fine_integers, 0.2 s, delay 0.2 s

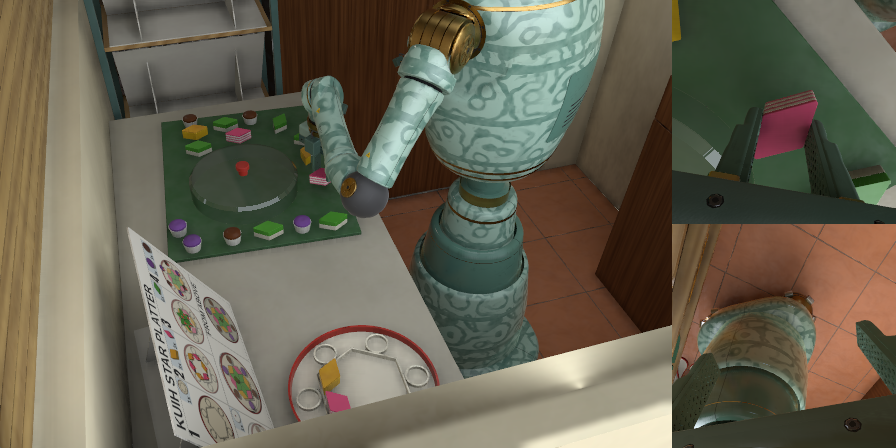R 294 -175 -7, 0 1 -100, 0 -100 -1, 110. L 307 266 62, 1 0 -100, -99 16 -1, 35. Base. Camera -421 1286 1034, 42 -61 -67, -83 -56 0
29388,-17500,-744,-31287,22,-50,11000,30727,26625,6175,-20277,23946,-58,3455,0,0,0

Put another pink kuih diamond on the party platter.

29355,-17491,-743,-31293,23,-58,11000,23384,33498,7306,-22113,22313,-1,3067,14,-12,-6
